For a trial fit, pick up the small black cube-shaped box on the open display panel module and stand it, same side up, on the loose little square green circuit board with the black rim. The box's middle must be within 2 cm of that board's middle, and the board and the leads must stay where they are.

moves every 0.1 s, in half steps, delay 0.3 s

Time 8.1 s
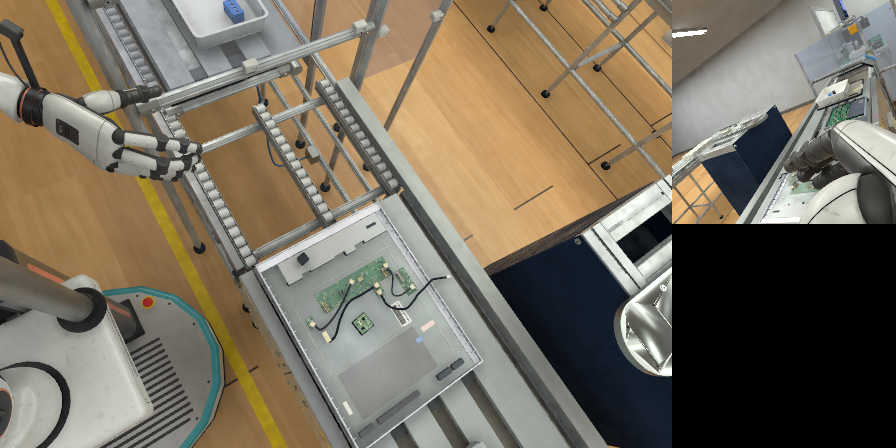C568 R452670360579540547555489417136t521485675i530648677m506649678r482650673l460647646e389597269

R500498496
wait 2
Re500508498
Re500512494
R498496498e501514492
Re501516492
Re501520490
Re501522488
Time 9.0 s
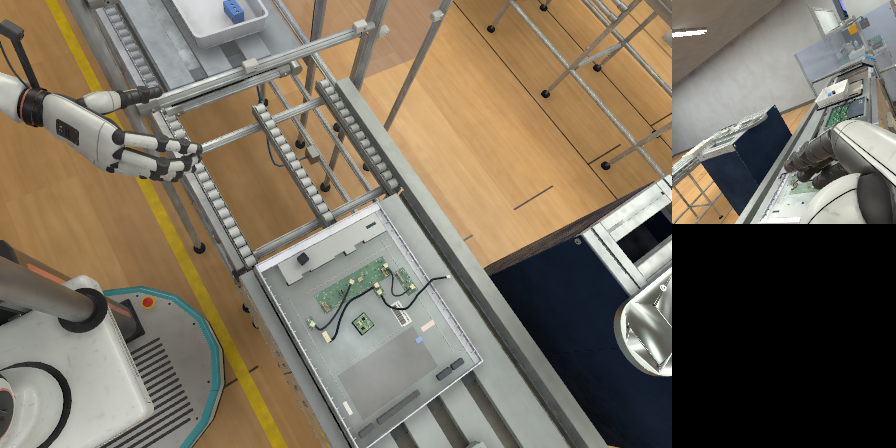C568 R452670360578541547555489417136t521485675i530648677m506649678r482650673l460647646e389599268

Re501524488
R500496496e501528486
Re501532486
Re501534486
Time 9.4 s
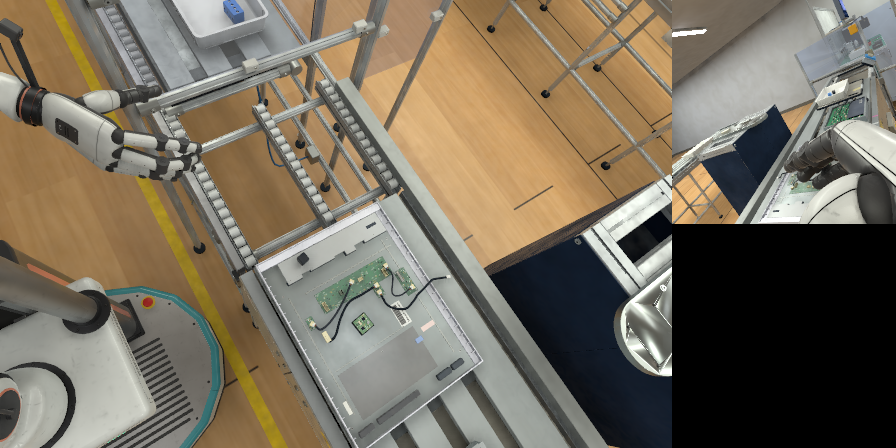C568 R452670361578541547555489417136t521485675i530648677m506649678r482650673l460647646e389603265

Re501534486
Re501536486
Re501538486
Re501538486
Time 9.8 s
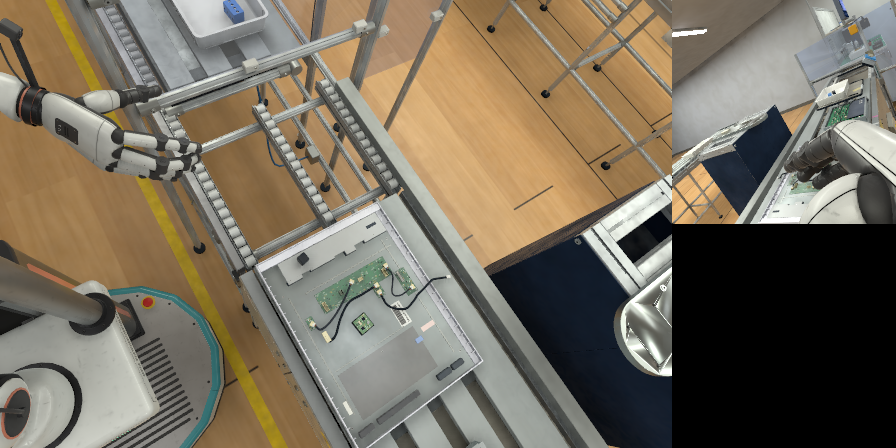C568 R452669361578541547555489417136t521485675i530648677m506649678r482650673l460647646e389610261

Re501538488
Re501538490
R500498496e501538490
Re501538490
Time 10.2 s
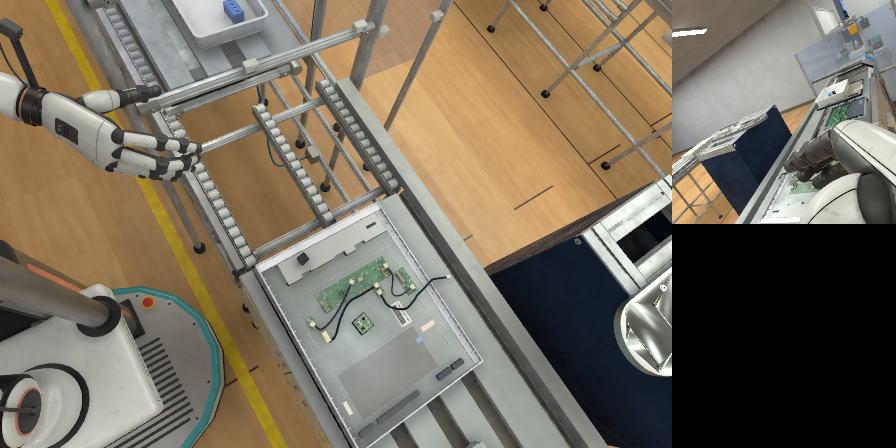C568 R452670361578541547555489417136t521485675i530648677m506649678r482650673l460647646e390619258

Re501538492
Re501538492
Re501540492
Re502540494
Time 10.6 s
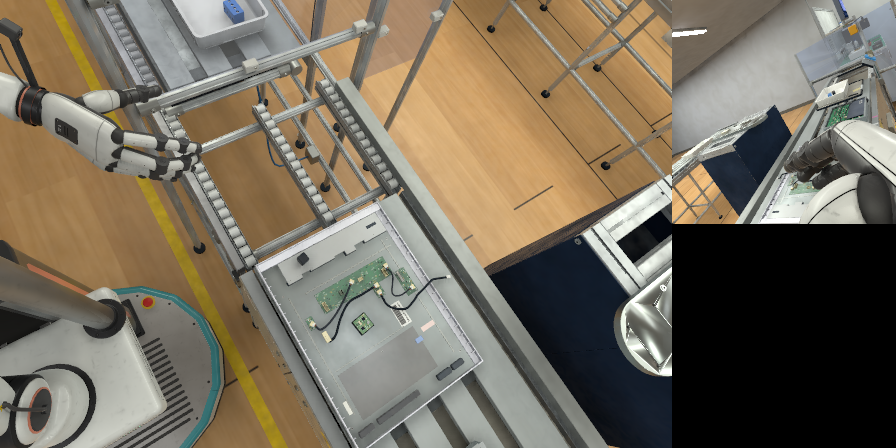C568 R452670360578541547555489417136t521485675i530648677m506649678r482650673l460647646e390627256

R500498496e500538494
Re500538494
Re500540496
Re500540498
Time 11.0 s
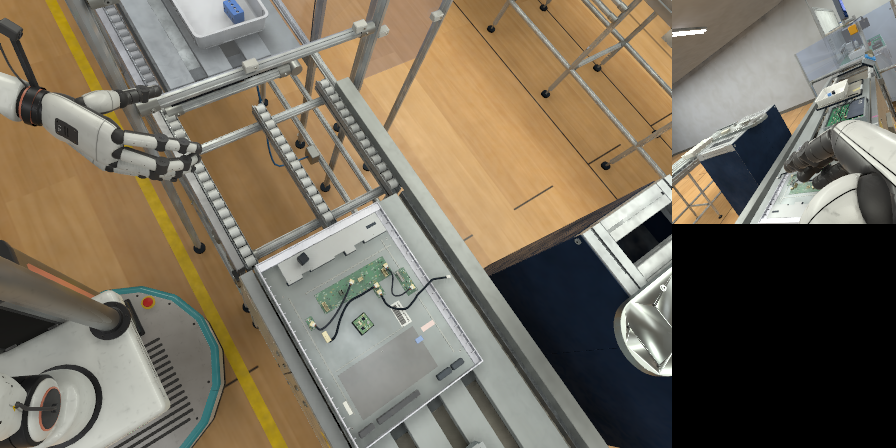C568 R452670360578541547555489417136t521485675i530648677m506649678r482650673l460647646e390635254

Re500534498
Re500524498
R500500496e500520500
Re500516500
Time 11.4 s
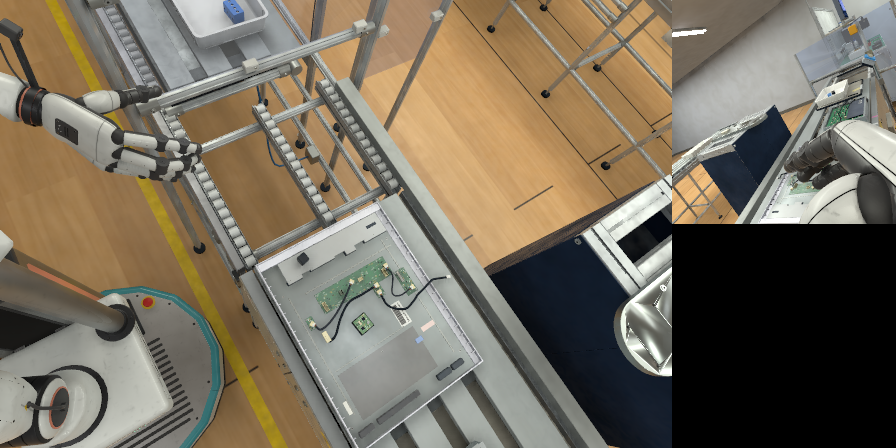C568 R452670360578541547555489417136t521485675i530648677m506649678r482650673l460647646e390644253

R500500498
Re500510502
hold
hold
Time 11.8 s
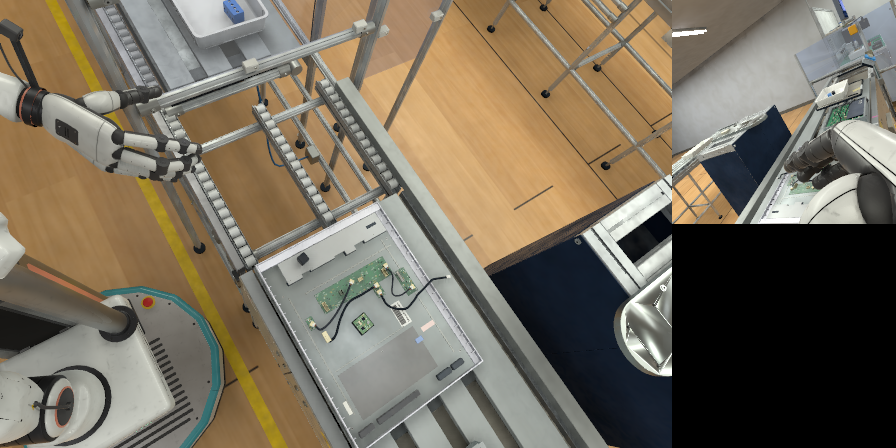C568 R452670361578541547555489417136t521485675i530648677m506649678r482650673l460647646e390647253

hold
hold
hold
Ri499500500m500495500
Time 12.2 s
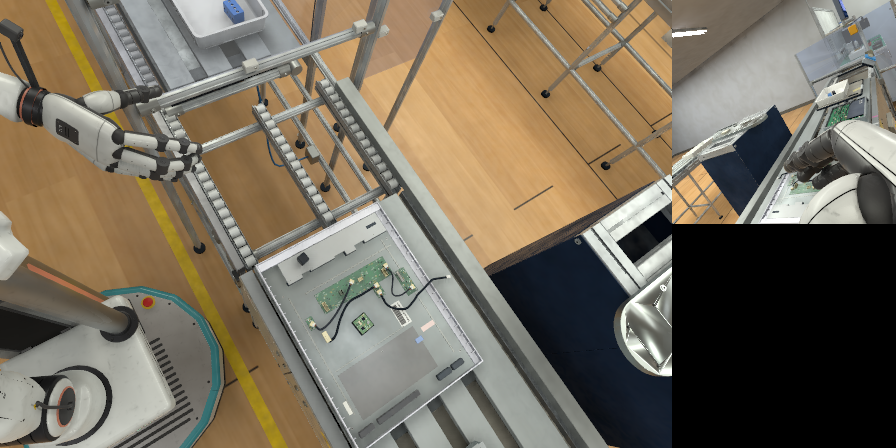C568 R452670361578540547555489417136t521485675i530648677m506649678r482650673l460647646e390648253

Ri496500500m500466495r500478502l501493503
Ri494500500m501428470r501439488l503462509
Ri493500499m502427443r503413448l509419487
Rm503455440r503435425l509418448
Rm502484464r502473438l505452435
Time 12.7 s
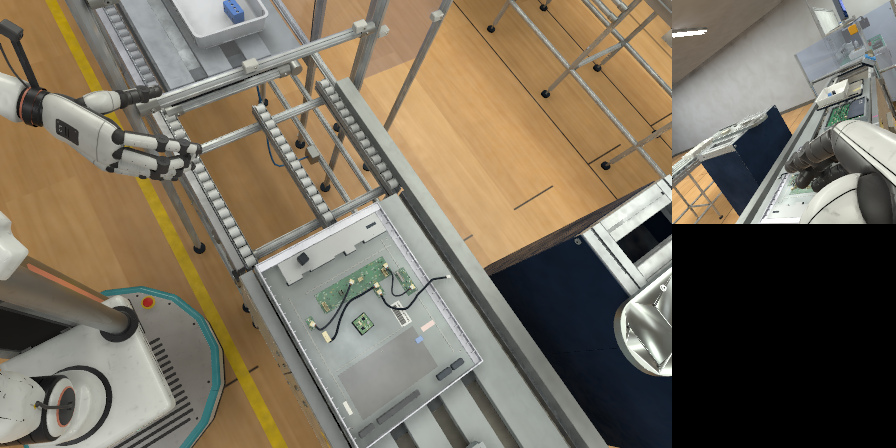C568 R452670361578541547555489417114t521485675i525648677m506591660r483603668l462621654e390648253

Rr501497472l501490458
Rm500498492l501502483
R500498496t500501500i499500500m500499494r501500498l501502493
R493476492t500507501i500495500
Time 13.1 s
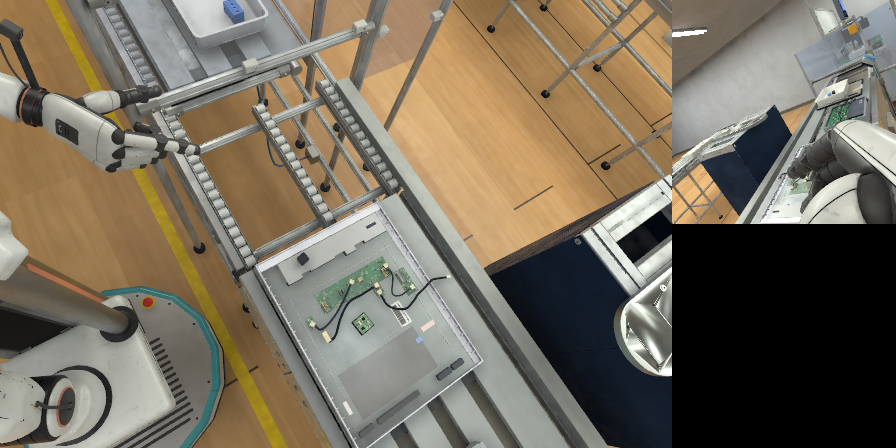C568 R452670361578541547555489417097t521484675i522643678m509563612r485557596l469554592e390648253

R485448489500502502500t500512501i500490500
R481418483498502504500t500515501i500489500
R478398480t500513500i500490499
R480390471498498502500t500513500i500489500
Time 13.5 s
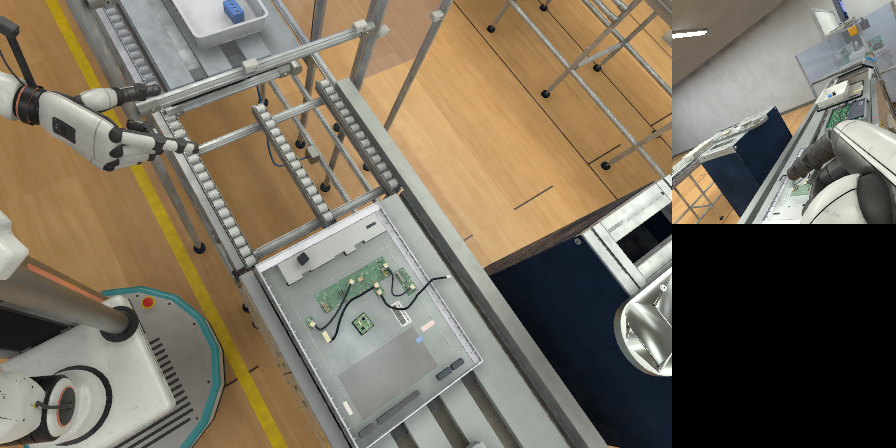C568 R450663359578541546555489417083t522494676i521635678m509562606r486557594l470556585e390648252

R482392467498496502500t500513500i500488500
R487394461500494502500t500513500i500487500
R491394457500492500500t500511500i500488500
R494398450500492500500t500510500i500488500
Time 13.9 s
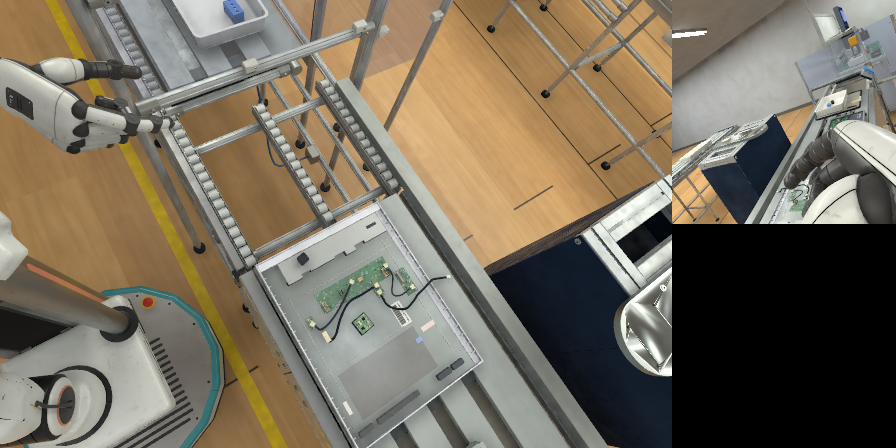C568 R446639354576545547556489418059t522511677i521620678m509562606r486557594l470556585e389647251

R498404446500492500500t500510500i500490500
R504408440500492500500t500509500i500495500
R511410431502492500500t500501500i500497500r500500499
R517420425502492500500t500511498i501485497m500500497r499501497l501500498
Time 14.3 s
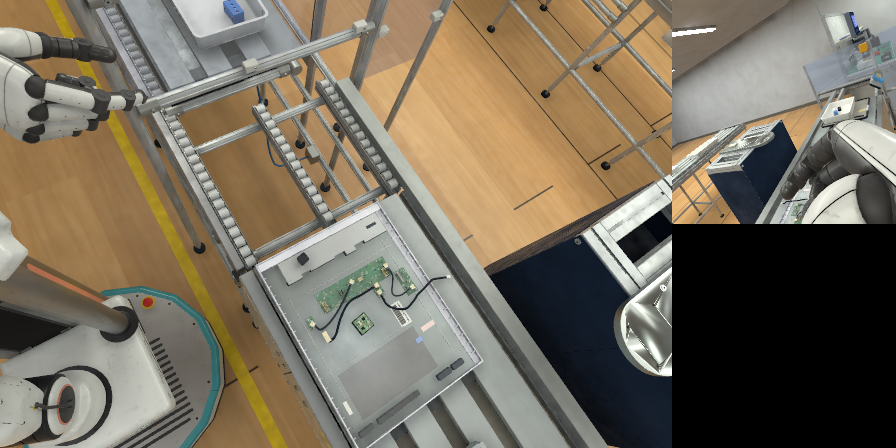C568 R445618343573547550561489422038t522524677i522606678m509561606r486557594l470556585e390647247

R522426418500494500500t500502500i500498500m500501500r499500500l501500500
R528434412t500509499i500492499m500500499r500500499l500500499
R533442407502498500500t500498501i499507501m500500502r500500501l500500501
R541452405500500500500
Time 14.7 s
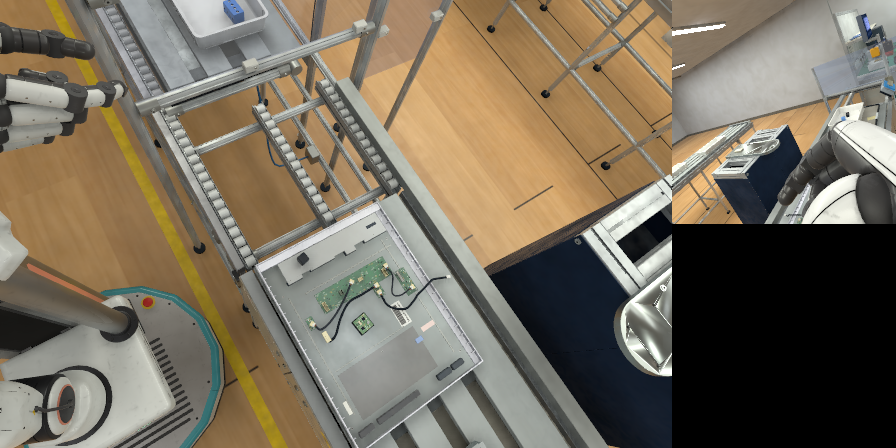C568 R449601327569548554565489425028t522531676i522599677m509562604r486557593l470556584e391646240

R547462404r500500501
R555474406500504500500
R562488409498504500500
R568502419496506500500
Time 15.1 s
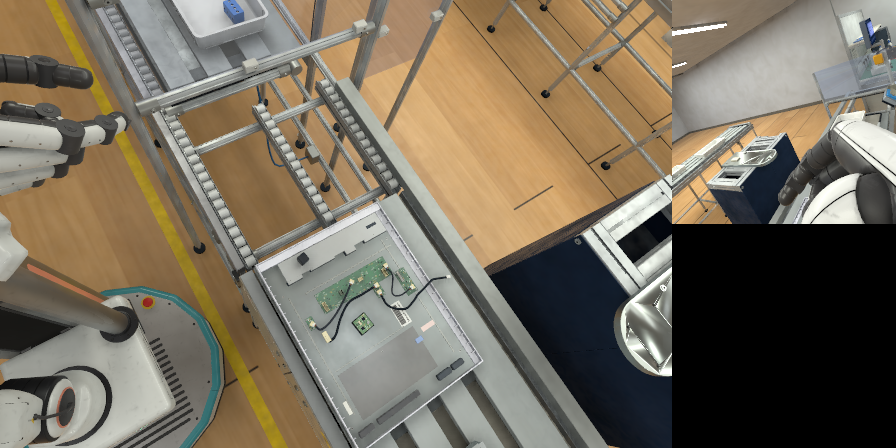C568 R457592310569549554566489426031t522530677i522603678m509561605r486557594l470556585e392646230

R575514424496508500500
R575524434496508500500
R578532438498510498500
R578540440498510498500
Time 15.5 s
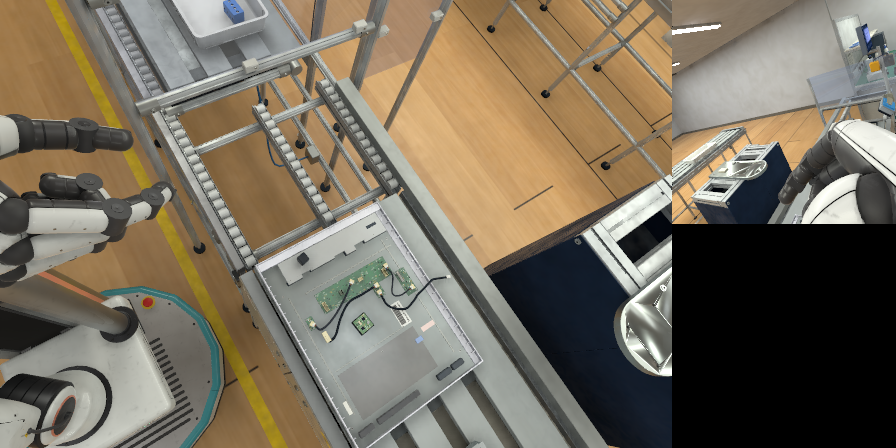C568 R472592292569551551564489424031t522530677i521604678m509561605r486557594l470556585e388647219

R576544442498512500500
R576546442498512500500
R578552442498512500500
R576560444498510500500
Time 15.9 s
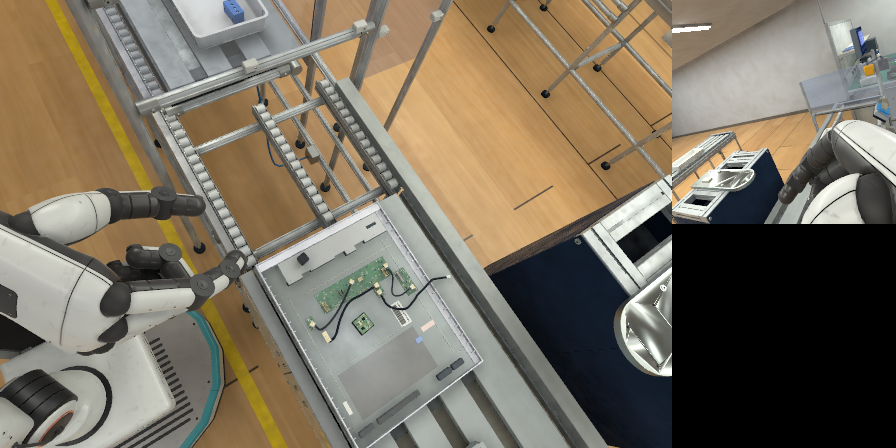C568 R492601277572552546560488421031t522530677i521604678m509561605r486557594l470556585e377649216

R576568448498510500500
R571574459500508502500
R568584471500506504500
R563590487498506506500
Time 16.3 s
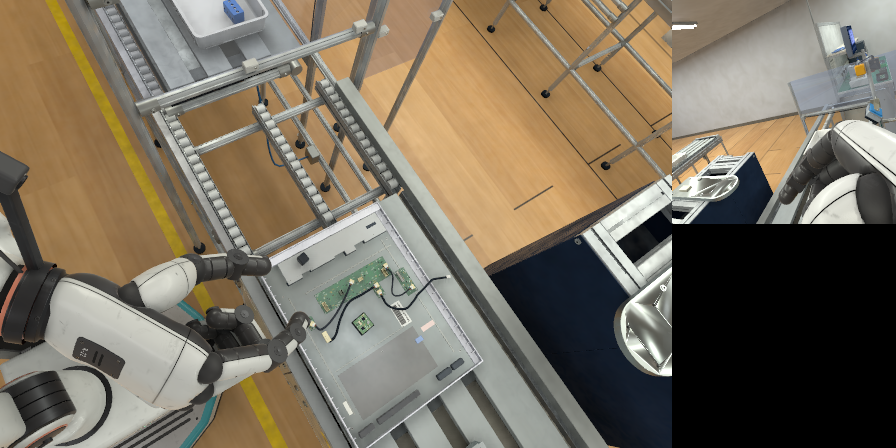C568 R509614266573553542556487418031t522530677i521604678m509561605r486557594l470556585e370650221

R558598504499504508500
R551602516499500510500
R544602527499498510500
R535602536499498510500
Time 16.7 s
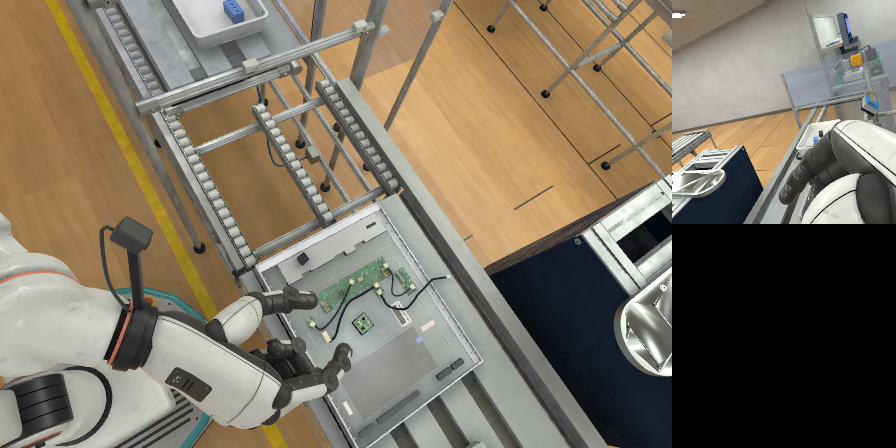C568 R522634264571557541556490418031t522530677i521604678m509561605r486557594l470556585e370649225

R527604544499496512500
R520600549499496512500
R514598551499496512500
R508594552497494512500
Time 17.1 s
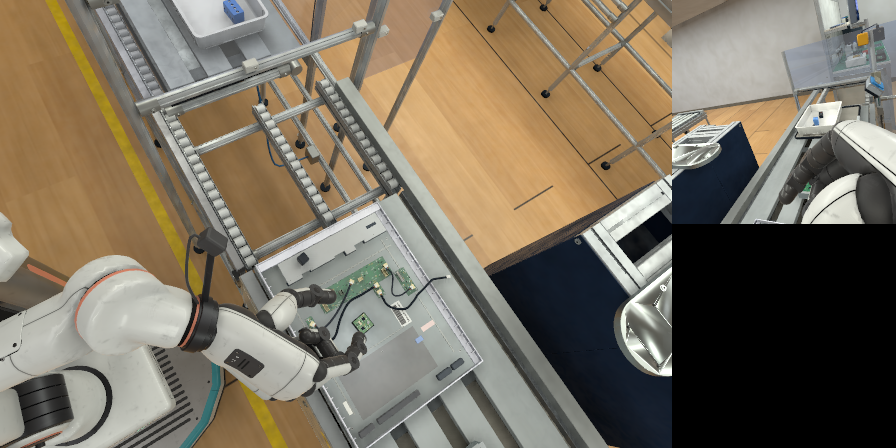C568 R529656273565563542559494419031t522530677i521604678m509561605r486557594l470556585e375648226

R502594554497494512500
R496590554497494512500
R492594557495492512500
R488592555495492510500
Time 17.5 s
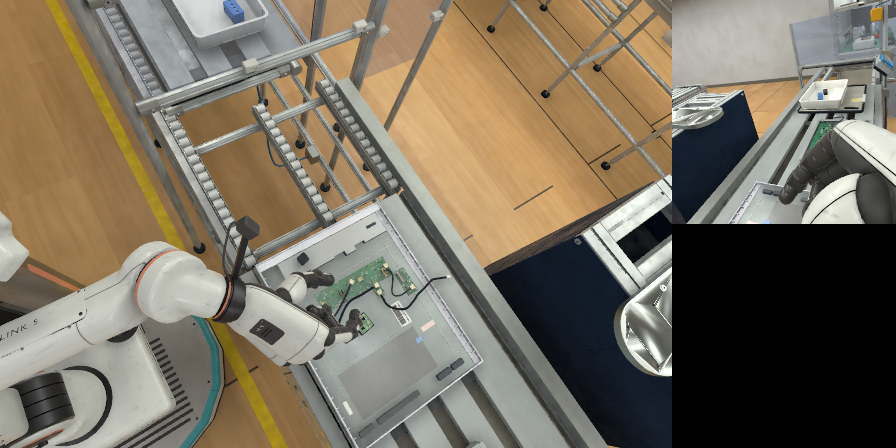C568 R530678285557570543562497422031t522530677i521604678m509561605r486557594l470556585e381647228

R484590553497494510500
R480592554495494510500
R476592554495492510500
R474592550495492508500
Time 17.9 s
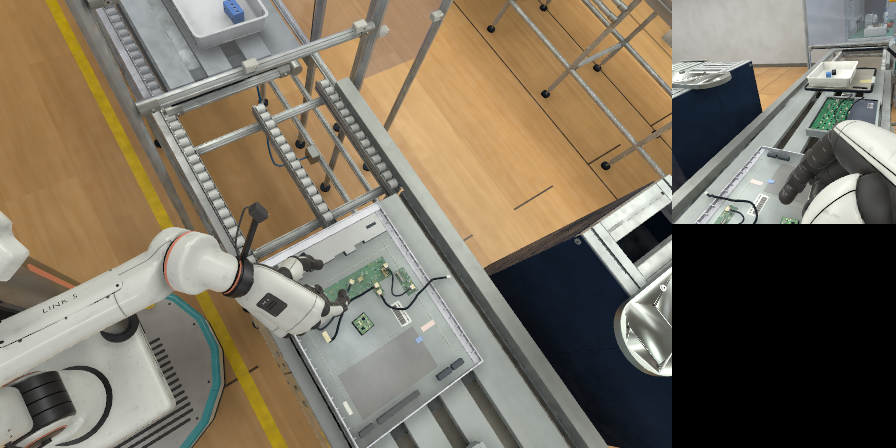C568 R528696296550575543565499424031t522530677i521604678m509561605r486557594l470556585e386646231

R469592548495492508500
R471586544495492508500
R476572534494494506500
R484556521496496504500
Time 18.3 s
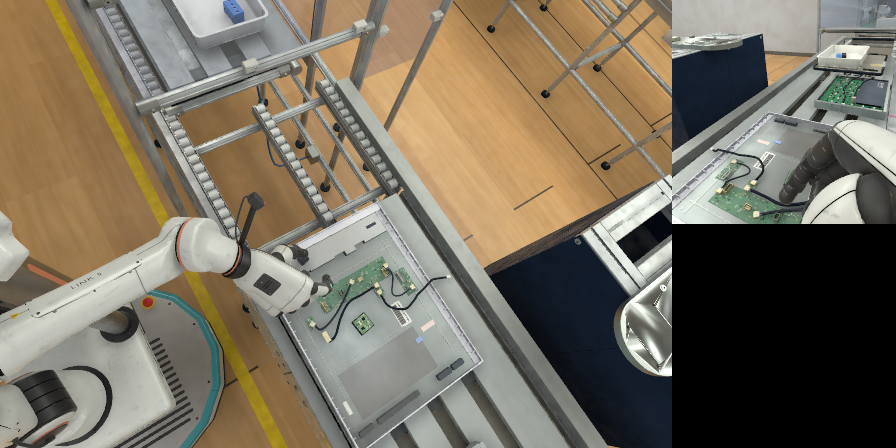C568 R521720309542581541570500428031t522530677i521604678m509561605r486557594l470556585e392646235

R491538511
R496520504500498502500
hold
hold
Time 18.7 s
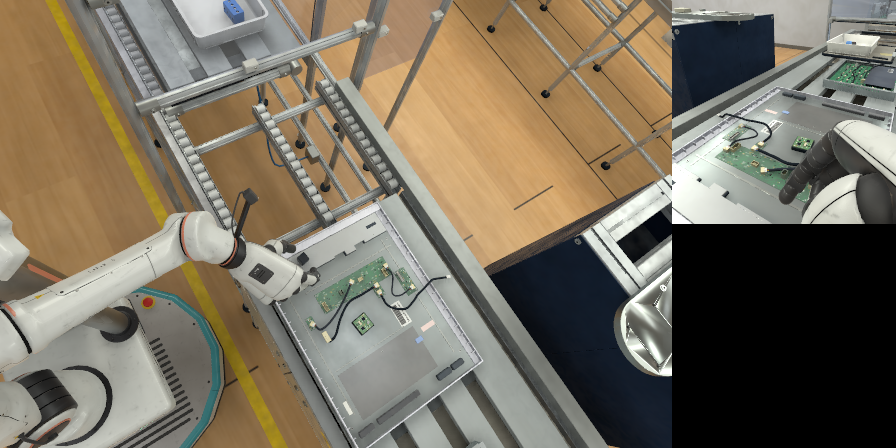C568 R518731313540583540571499430031t522530677i521604678m509561605r486557594l470556585e396646239

hold
hold
hold
R498498496
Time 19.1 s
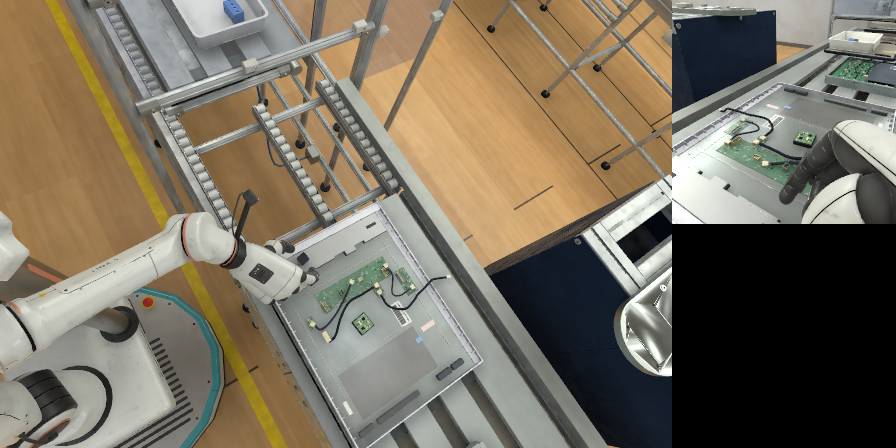C568 R518732314539583540572500430031t522530677i521604678m509561605r486557594l470556585e396646239

R498496496
hold
R500498498
hold
R500502500t500504500i500498500
R500512504t500509500i500493500
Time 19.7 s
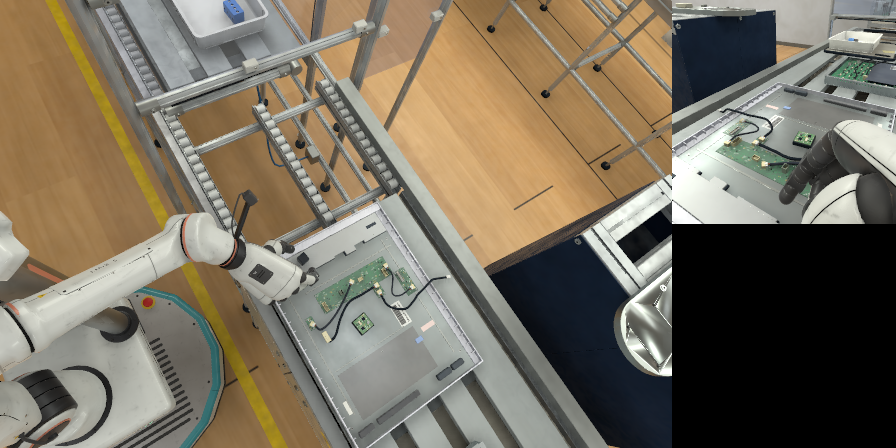C568 R518731313539583540572500430031t522530677i521604678m509561605r486557594l470556585e396646239

R503522508t500513500i500489500
R505526508t500511500i500489500
R504524506t499510500i500489500
R502518504t499503500i500490500
R500512502t500503500i500496500
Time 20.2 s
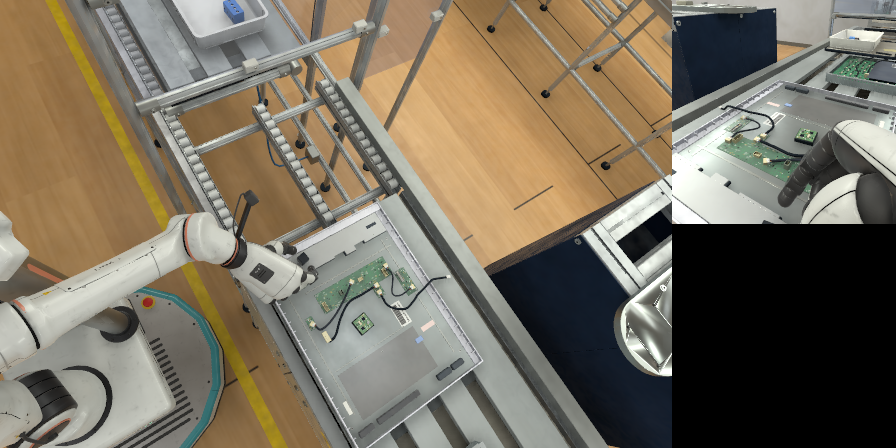C568 R518736315539583540572500430014t522542677i522594678m509561605r486557594l470556585e399646242

Rt500499500
Rt501506498i501496498m500500499r500500499l500500499
Rt501511497i501490497m500499495r500500496l501500496
Rt501515496i502487496
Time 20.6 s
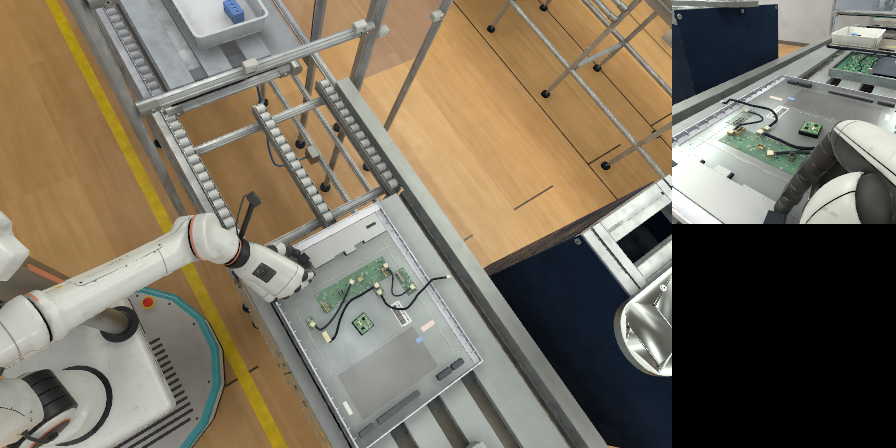C568 R519739316539583540572500430007t521546677i522587678m509561605r486557594l470556585e400647243

Rm500500495r500500496l501501496
Ri502487496m500500495r500500496l501501496
Rr500500496
Rm500500496r500501496l500501497
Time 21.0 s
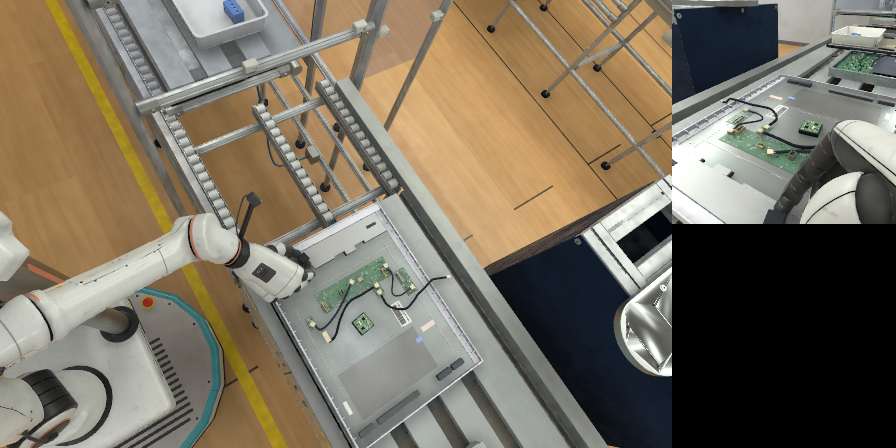C568 R519739316539583540572500430004t521548676i522586677m509561601r486557590l470556581e400647243

R500496498m500500496r500501496l500501497
R503480492504500498500
R511462481506502496500m500500496r499501496l500501497
R527452460506504496500
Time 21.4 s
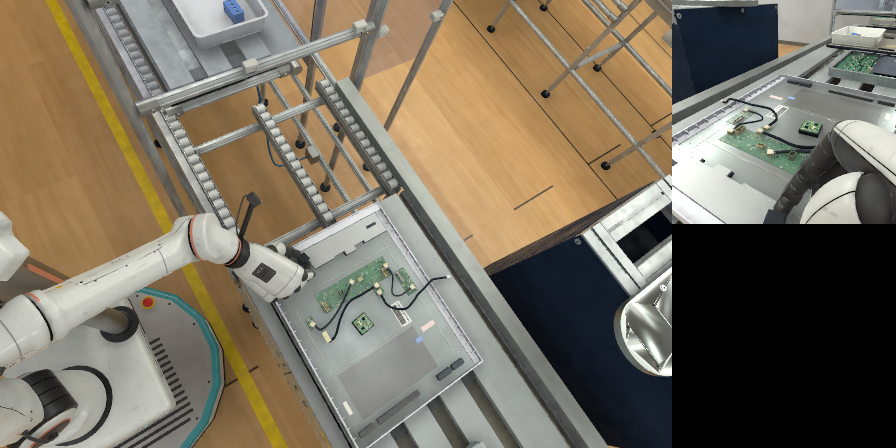C568 R519739316539583540572500430005t521548676i522586677m509562595r486557584l470557576e400647243

R546454440506506496500t502514496m500501497r499502498l500501498
R555464428504508496500
R558474422502508498500m500502498r500502499l500501499
R560484421500508498500
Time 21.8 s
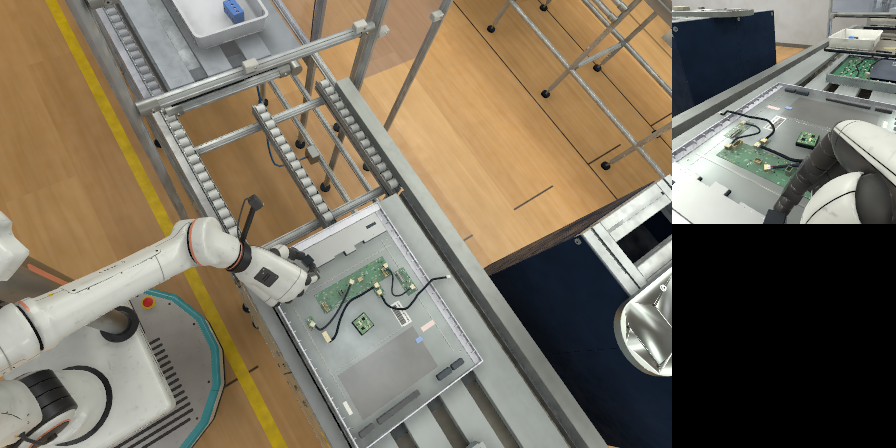C568 R525730308542580542570501428005t521548676i522586677m509562591r486558581l469559573e397646239

R562492421498510498500r500502499
R563498423498510498500
R561504425498508500500
R553508434496508500500
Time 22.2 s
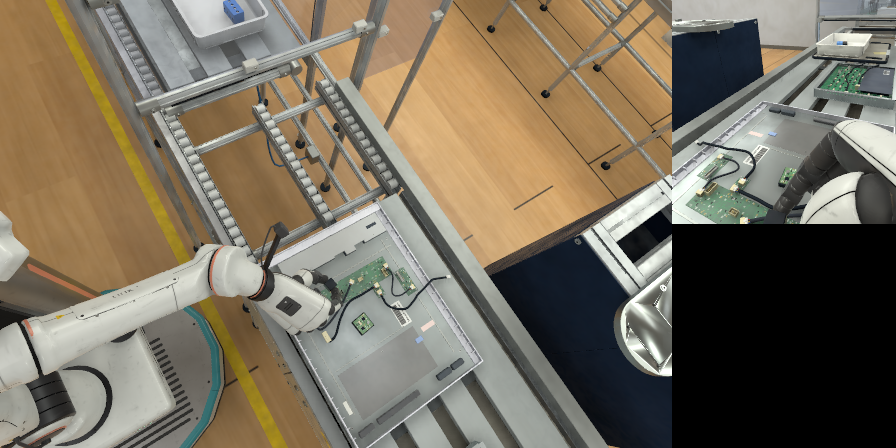C568 R537726294545580541567501425006t521548676i522586677m509564590r486560580l469560573e399646239

R543514451496506500500
R528516470496504500500
R517516485498504500500
R506508494
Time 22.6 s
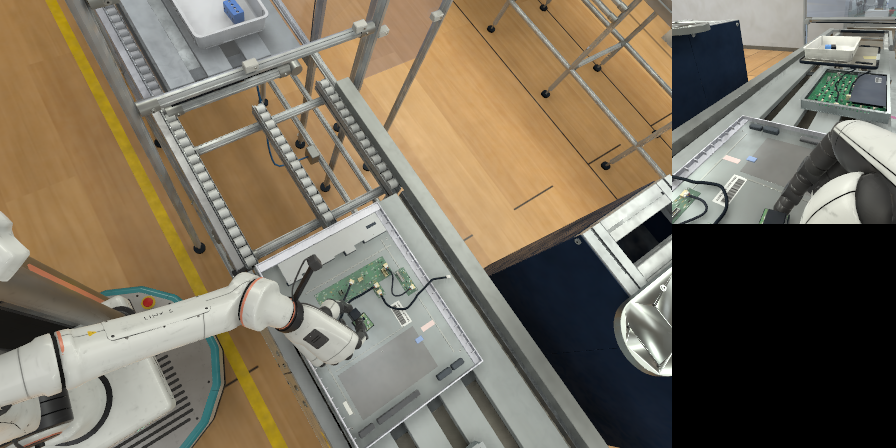C568 R550727279546581537563501422006t521548676i522586677m509564589r486561580l469560572e406647240

hold
hold
hold
hold
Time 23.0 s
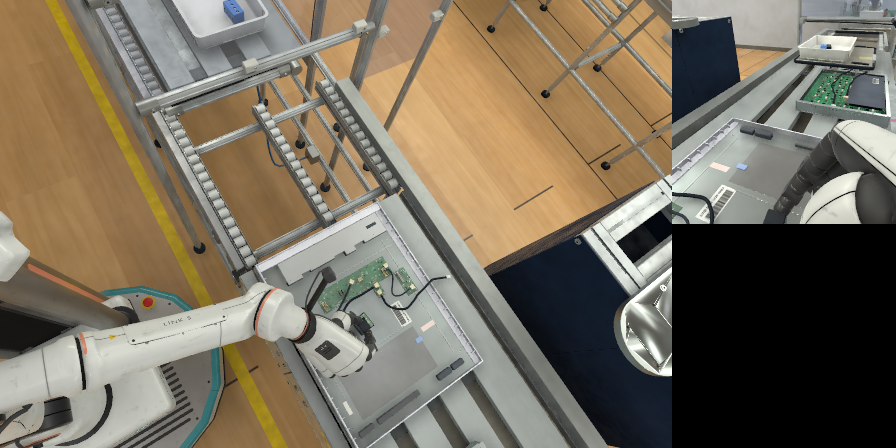C568 R554730275546582536561500421006t521548676i522586677m509564589r486561580l469560572e408648241

hold
R498500500
hold
hold
hold
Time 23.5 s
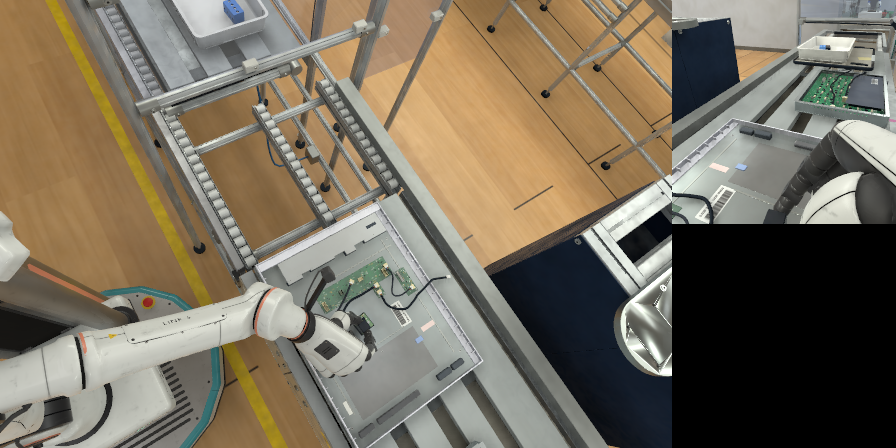C568 R553731275546581535561500421006t521548676i522586677m509564589r486561580l469560572e408648241

R506512506
R511526513
R511532513
R507524508
R502516504
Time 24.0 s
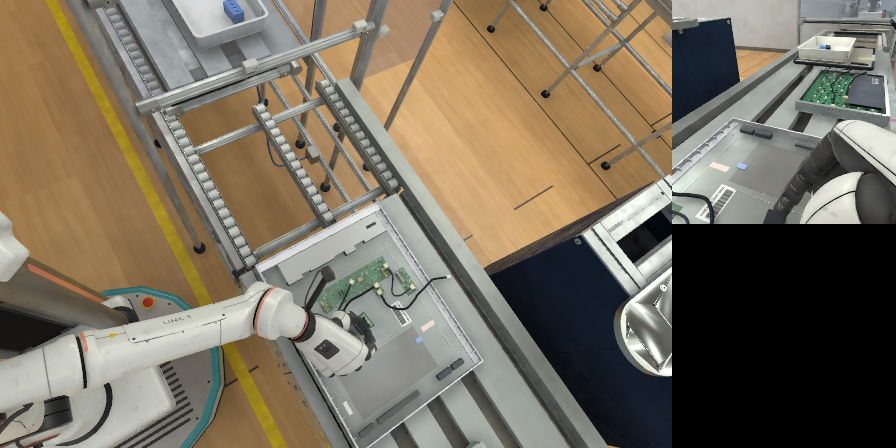C568 R555734277546582535561500421006t521548676i522586677m509564589r486561580l469560572e411648242

R500510500
hold
hold
Rt501510497i501491497
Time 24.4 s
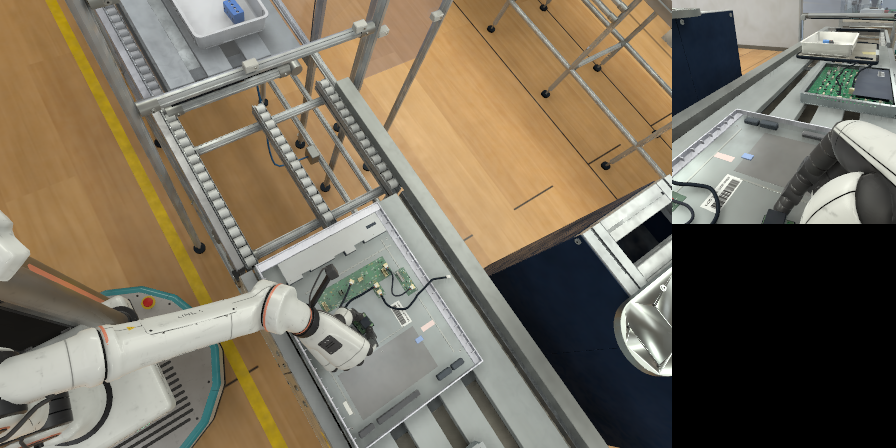C568 R556737278546581535561500421006t522548676i522586677m509564589r486561580l469560572e414649243

R498502500t500503499i500497499
Rt500499500i500501500
Rt500499500i500501500
Rt500498500i500502500
R498498498t500498500i500502500
R496492496t500493500i500506500m500499502r500499502l500499502
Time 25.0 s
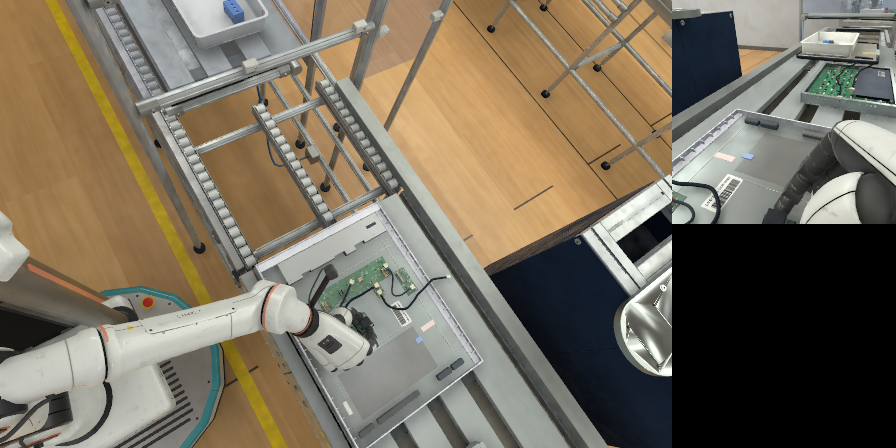C568 R556738278546581535561500421008t522546676i522587678m509564589r486561580l469560572e414649243

R494484494t500488500i499512500m500501505r500500505l500500504
R485466489t500484500i499516500m500500507r500499506l500498505
R479448482t500484500i500516500m500496508r500495506l501497508
R472432476i500509500m499498510r500496506
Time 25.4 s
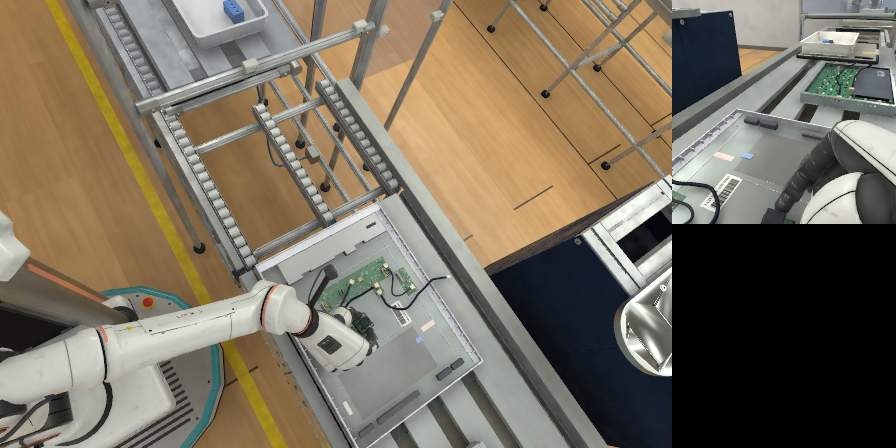C568 R555736278546581535561500421018t522539676i522594678m509563592r486560582l468559574e413649243

R468424476r500499506l501500503
R472434480m500501505r500501505l501500502
R481454485i500501500r500500503l501500502
R489476491r500500502
